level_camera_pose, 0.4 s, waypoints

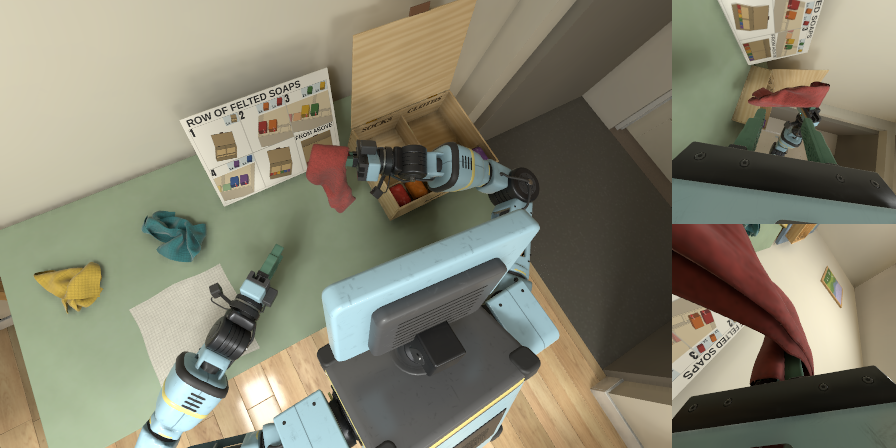R 52 728 395, -100 1 2, -2 -50 -86, 4. L -57 802 174, 43 14 89, 7 -99 12, 51. Base. Camera 1868, 10 95 30, 99 -10 0
R513682349400501502498450414004 L486701294543514589507401512051 B500500500

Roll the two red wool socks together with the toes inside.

R513682349400501502498450414005 L486701293543514589506401512051
